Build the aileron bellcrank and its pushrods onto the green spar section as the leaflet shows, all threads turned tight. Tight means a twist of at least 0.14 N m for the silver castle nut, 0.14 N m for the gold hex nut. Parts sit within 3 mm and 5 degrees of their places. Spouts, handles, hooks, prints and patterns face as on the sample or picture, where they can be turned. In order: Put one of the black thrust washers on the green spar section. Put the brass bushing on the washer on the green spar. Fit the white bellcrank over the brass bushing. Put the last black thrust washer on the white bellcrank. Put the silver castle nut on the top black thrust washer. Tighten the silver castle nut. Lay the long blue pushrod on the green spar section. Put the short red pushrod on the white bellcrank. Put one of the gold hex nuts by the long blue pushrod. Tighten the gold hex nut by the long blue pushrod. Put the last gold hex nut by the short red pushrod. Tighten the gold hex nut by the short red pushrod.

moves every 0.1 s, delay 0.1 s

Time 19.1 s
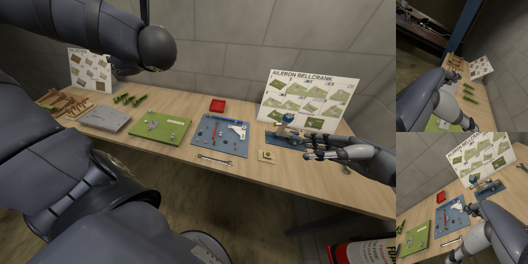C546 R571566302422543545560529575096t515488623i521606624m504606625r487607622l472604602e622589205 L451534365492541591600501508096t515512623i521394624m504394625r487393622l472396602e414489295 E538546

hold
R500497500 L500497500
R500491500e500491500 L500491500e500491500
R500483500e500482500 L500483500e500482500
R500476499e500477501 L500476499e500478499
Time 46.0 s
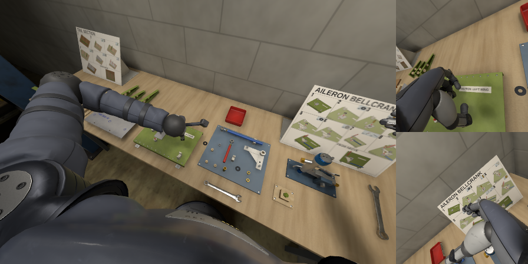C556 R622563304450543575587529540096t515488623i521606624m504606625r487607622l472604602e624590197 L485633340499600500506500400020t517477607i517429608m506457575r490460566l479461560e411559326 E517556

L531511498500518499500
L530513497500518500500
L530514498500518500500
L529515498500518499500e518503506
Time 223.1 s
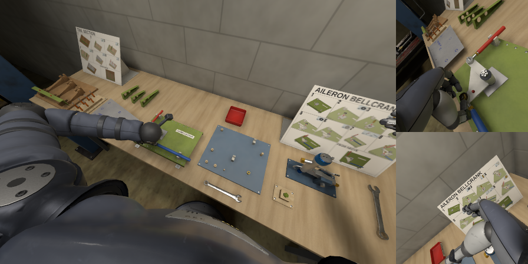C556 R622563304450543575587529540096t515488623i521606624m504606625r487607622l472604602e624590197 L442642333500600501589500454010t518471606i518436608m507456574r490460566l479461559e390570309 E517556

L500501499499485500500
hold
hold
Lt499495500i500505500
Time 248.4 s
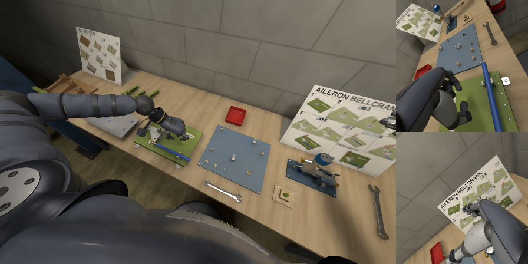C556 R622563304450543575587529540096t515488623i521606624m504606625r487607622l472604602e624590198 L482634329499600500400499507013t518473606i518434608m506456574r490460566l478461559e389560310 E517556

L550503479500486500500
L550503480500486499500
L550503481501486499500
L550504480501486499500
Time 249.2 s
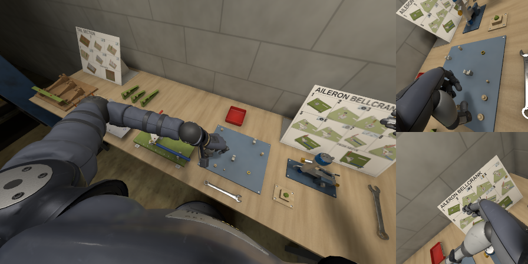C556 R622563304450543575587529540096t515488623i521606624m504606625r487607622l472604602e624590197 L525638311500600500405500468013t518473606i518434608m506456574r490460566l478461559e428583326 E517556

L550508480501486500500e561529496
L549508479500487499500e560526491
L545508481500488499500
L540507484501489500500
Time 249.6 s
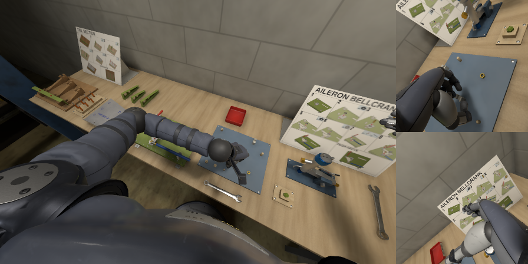C556 R622563304450543575587529540096t515488623i521606624m504606625r487607622l472604602e624590198 L547641303500600499414500449013t518473606i518434608m506456574r490460566l478461559e453594322 E517556

L529505488501492500500
L518503492500495500500
L508502497
L502501499
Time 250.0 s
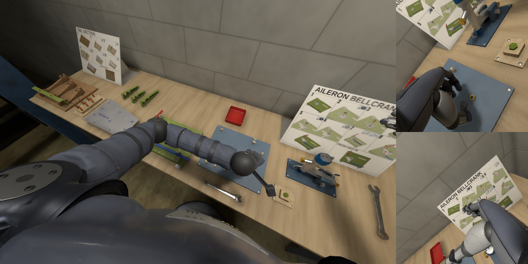C556 R622563304450543575587529540096t515488623i521606624m504606625r487607622l472604602e624590198 L558643298500600500420500440013t518473606i518434608m506456574r490460566l478461559e464598318 E517556

hold
hold
L500505500
L500510500
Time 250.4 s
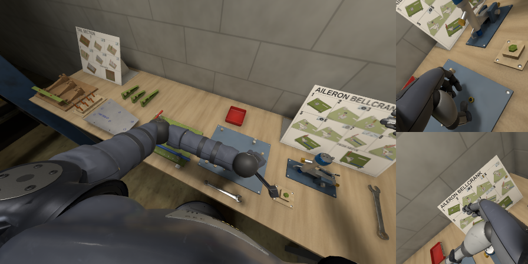C556 R622563304450543575587529540096t515488623i521606624m504606625r487607622l472604602e624590198 L558643298500600500420500440013t518473606i518434608m506456574r490460566l478461559e464599318 E517556

L499513500
L499514500e498502498
L500514500
L500513499500501499500
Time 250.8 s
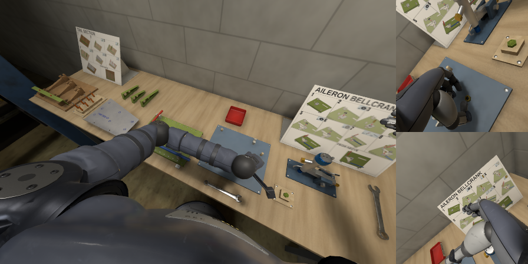C556 R622563304450543575587529540096t515488623i521606624m504606625r487607622l472604602e624590197 L558650298500600500420500440013t518473606i518434608m506456574r490460566l478461559e464600316 E517556

L500511499
L499509500
L500505500
L500502500
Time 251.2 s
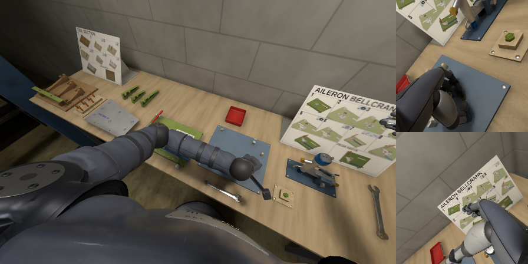C556 R622563304450543575587529540096t515488623i521606624m504606625r487607622l472604602e624590197 L558654298501600500419500441013t518473606i518434608m506456574r490460566l478461559e463602315 E517556

hold
Lt500496500i500504500
Lt499495500i500505500
Lt500495500
Li501505500
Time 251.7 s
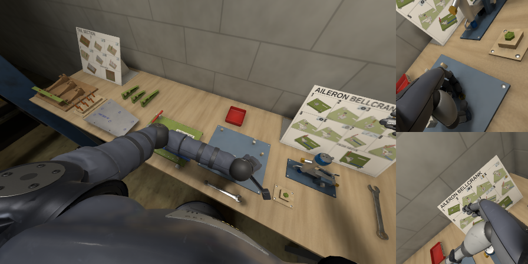C556 R622563304450543575587529540096t515488623i521606624m504606625r487607622l472604602e624590197 L558654298501600500419500441008t517470606i518438608m506456574r490460566l478461559e463602315 E517556

Lt500498500i500505500
Lt500498500
Lt500497500i501505500
Lt500500499i500501499
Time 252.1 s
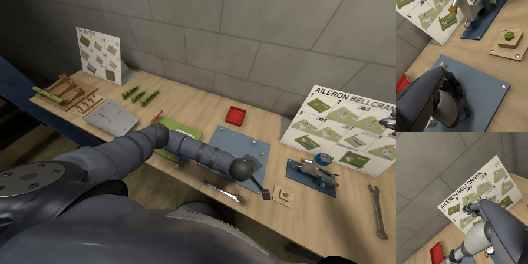C556 R622563304450543575587529540096t515488623i521606624m504606625r487607622l472604602e624590198 L558654298501600500419500441003t517467607i518442608m506456574r490460566l478461559e463602315 E517556

Lt501498498i501503498m500500497r500499498l501500498
Lt501496497i501504497r500500497
Lm500500497l501499497
Lt500495498i501505498m500500497r500500497
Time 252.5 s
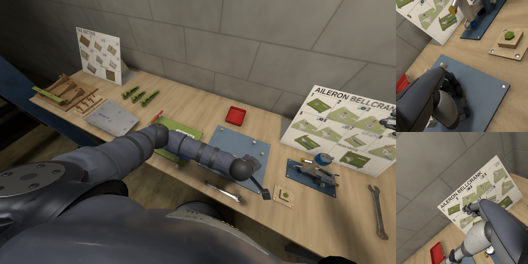C556 R622563304450543575587529540096t515488623i521606624m504606625r487607622l472604602e624590197 L558654298501600500419500441002t518466606i519442607m506456571r490460564l479461557e463602315 E517556

Lm500500497r500500497l501499498
Lm500500497l500500498
Lm500500497r500500497l500500498
L499499500
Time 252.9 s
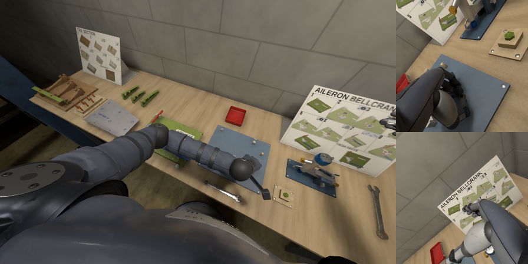C556 R622563304450543575587529540096t515488623i521606624m504606625r487607622l472604602e624590197 L558654298501600500419500441002t518466606i519442607m506456568r490460561l479460555e463602315 E517556

L498494501500499500500i500506498m500500497r500499497l500499498
L496488502500497500500
L490482505500493500500m500500497r500499498l500499498
L482478509500489501500
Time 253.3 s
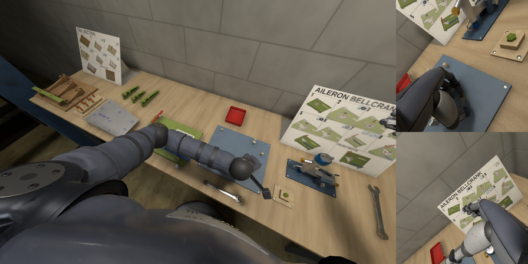C556 R622563304450543575587529540096t515488623i521606624m504606625r487607622l472604602e624590197 L557651299501600500421500438002t518466606i518442608m506456565r490459558l478459553e462601316 E517556

L472476514500484501500e485495507
L463477517500480500500m500499499r500499499l500499499e478496507
L457483520501479500500e471499505
L453490522500478500500e468501501
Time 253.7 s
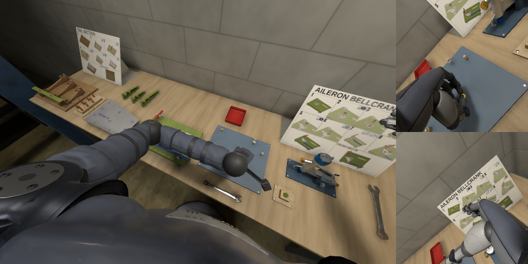C556 R622563304450543575587529540096t515488623i521606624m504606625r487607622l472604602e624590197 L544641305501600500439500421002t518466606i518443608m506455563r490458556l478458551e452600319 E517556

L452495523500478501500e465501499
L451497523500478501500e465500497
L451498522500478501500e464500496
L451498522500478500500e464499495
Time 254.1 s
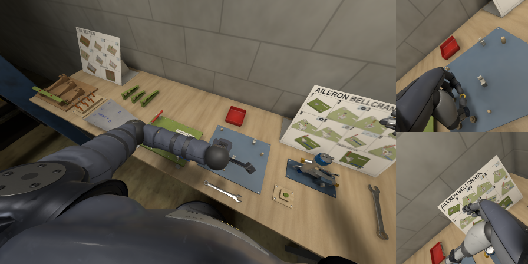C556 R622563304450543575587529540096t515488623i521606624m504606625r487607622l472604602e624590197 L523638314501600500468500405002t518466606i518443608m506455563r490458556l478458551e437600317 E517556

L452498522500478500500e465497494
L452498523500478501500e466495493
L452498523500478501500e466493492
L452498523500478501500e466492491
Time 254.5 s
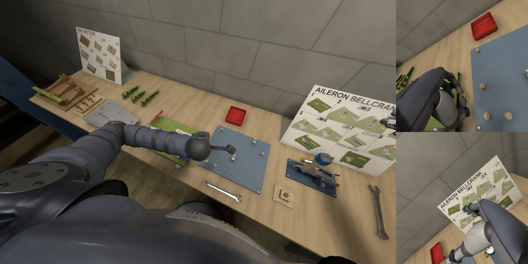C556 R622563304450543575587529540096t515488623i521606624m504606625r487607622l472604602e624590197 L502637324500600500500500400002t518466606i518443608m506455563r490458556l478458551e421598314 E517556

L452498522500478501500e467491491
L452498522500478500500e468489490
L452498523500478500500e469488490
L452498523500478501500t500496498i501506496r499499500e471487490
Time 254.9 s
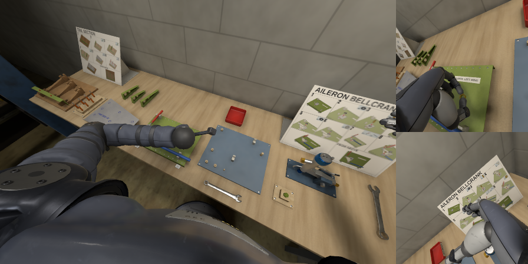C556 R622563304450543575587529540096t515488623i521606624m504606625r487607622l472604602e624590197 L481636334501600500533500406002t518466606i518443608m506455563r490458556l478458551e407593310 E517556

L452498522500478501500e474487489
L453498522501479501500e475486489
L456498520500480500500e479486490
L461498518500482500500e483488492
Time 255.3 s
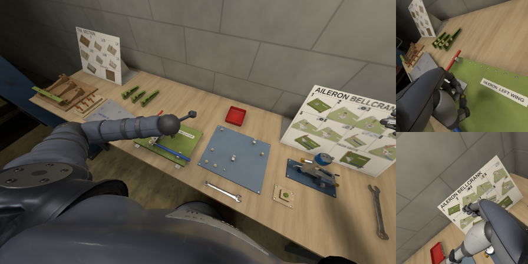C556 R622563304450543575587529540096t515488623i521606624m504606625r487607622l472604602e624590197 L460636343500600500561500421003t518466607i518443608m506455563r490457556l478458551e396587305 E517556

L466499516500484500500e486490493
L468500515500486501500e489491494
L469500515500486501500
L470502514500486500500
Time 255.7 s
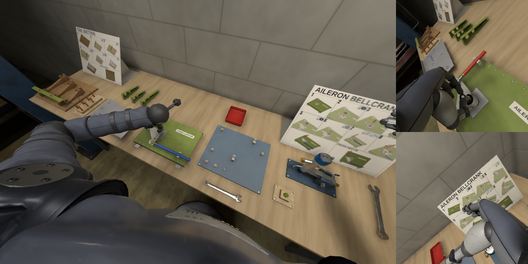C556 R622563304450543575587529540096t515488623i521606624m504606625r487607622l472604602e624590197 L445635350500600500578500437003t518467607i518443608m506455563r490457556l478458551e391583302 E517556

L472504513500487500500
L475506512500489500500
L482507508501492500500
L489507505501494501500
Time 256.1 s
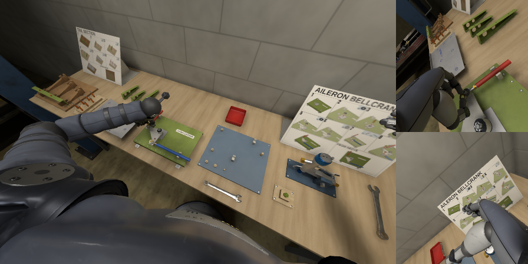C556 R622563304450543575587529540096t515488623i521606624m504606625r487607622l472604602e624590197 L434637355500600500588500453003t518467607i518443608m506455563r490457556l478458551e388582300 E517556

L495505502500497501500
hold
hold
hold
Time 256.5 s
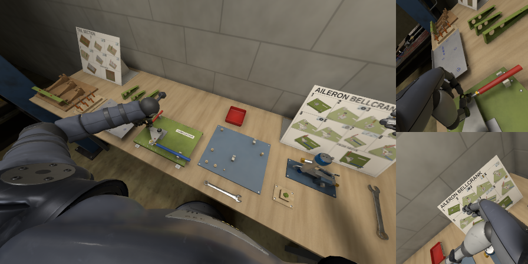C556 R622563304450543575587529540096t515488623i521606624m504606625r487607622l472604602e624590197 L432639356500600500590500456003t518467607i518443608m506455563r490457556l478458551e389582300 E517556

L501502500
L501505501
L501506501
L500506501
L500504500500500499500
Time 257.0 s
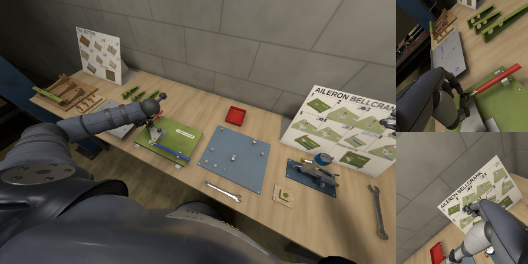C556 R622563304450543575587529540096t515488623i521606624m504606625r487607622l472604602e624590197 L432641356500600500590500456003t518467607i518443608m506455563r490457556l478458551e389583300 E517556

hold
hold
L500503500500514500500t500495498i501507496
L500503501500530500500t501492497i502509495
